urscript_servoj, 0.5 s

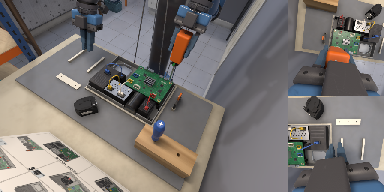R joints -4 1 119 -2 -100 4, 491 -191 162, 34 0 -94, 0 -100 0, 13. L joints -10 0 136 0 -112 0, 449 149 241, 39 -7 -92, -18 -98 0, 46. Torso joints 804. Camera 888 158 564, -55 -13 -82, -35 93 9
servoj([-0.0735, 0.0122, 2.0825, -0.0279, -1.7455, 0.0623]) # right
rq_move(221) # right
servoj([-0.1795, -0.0001, 2.3692, 0.0038, -1.9601, 0.0006]) # left
rq_move(130) # left
set_torso([0.804])

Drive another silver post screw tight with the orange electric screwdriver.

servoj([-0.0736, 0.0115, 2.0820, -0.0284, -1.7444, 0.0624]) # right
servoj([-0.1584, -0.0119, 2.3621, -0.0004, -1.9375, 0.0003]) # left
rq_move(156) # left
